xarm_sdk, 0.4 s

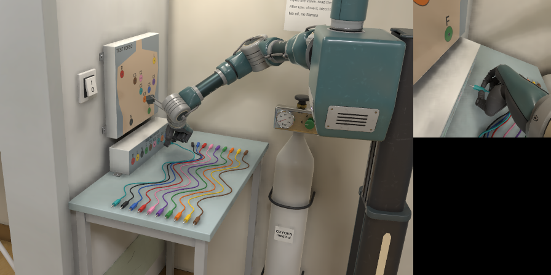R 526 -443 31, 30 -10 -95, -29 -96 1, 1, tips 18 35 106, 19 56 107, 7 45 63, -10 43 56, -22 41 51. Base. Camera 222 1074 656, 11 -93 -36, -99 -13 4
arm.set_servo_cartesian([526.3, -443.5, 30.9, 179.5, -18.5, -16.7])
arm.set_gripper_position(5)
arm.move_thumb(18.2, 34.6, 105.7)
arm.move_index(18.8, 55.9, 107.4)
arm.move_middle(6.6, 44.6, 63.0)
arm.move_ring(-10.0, 43.2, 55.8)
arm.move_little(-21.7, 41.4, 50.9)
base.move(0.0, 0.0, 0.0)

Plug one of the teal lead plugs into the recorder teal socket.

arm.set_servo_cartesian([536.0, -445.4, 31.0, 179.6, -17.4, -16.6])
arm.set_gripper_position(0)
arm.move_thumb(18.9, 40.7, 102.6)
arm.move_index(20.0, 49.3, 104.1)
arm.move_ring(-10.1, 43.5, 55.6)
arm.move_little(-21.0, 40.6, 51.6)
